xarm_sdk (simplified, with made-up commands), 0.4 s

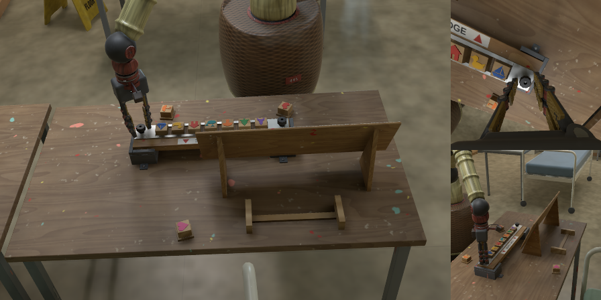R 334 -573 96, 0 0 -100, 12 -99 0, 38. Base. Camera 1591 -682 1160, -69 20 -70, 34 94 -7
arm.set_servo_cartesian([333.7, -573.3, 96.2, -179.9, 0.2, 7.0])
arm.set_gripper_position(247)
base.move(0.0, 0.0, 0.0)

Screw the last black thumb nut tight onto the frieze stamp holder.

arm.set_servo_cartesian([333.4, -573.1, 96.8, -179.6, -0.2, 63.7])
base.move(0.1, -0.2, 0.0)
